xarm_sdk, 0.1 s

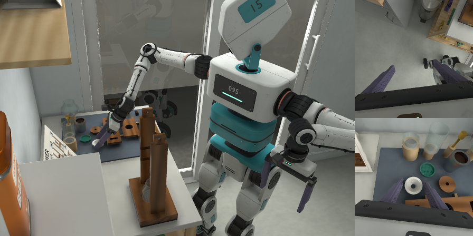R 469 -533 33, 47 -34 -81, -59 -80 0, 70. L 329 369 267, 0 0 -100, 0 -100 0, 128. Base. Camera 1129 646 1042, -60 -58 -54, -72 69 5
right.set_servo_cartesian([469.5, -533.2, 32.8, 180.0, -35.4, -36.5])
right.set_gripper_position(467)
left.set_servo_cartesian([329.2, 369.3, 266.9, -180.0, 0.0, 0.0])
left.set_gripper_position(850)
base.move(0.0, 0.0, 0.0)

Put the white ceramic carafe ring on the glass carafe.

right.set_servo_cartesian([469.5, -533.1, 32.8, 180.0, -35.4, -36.8])
right.set_gripper_position(202)
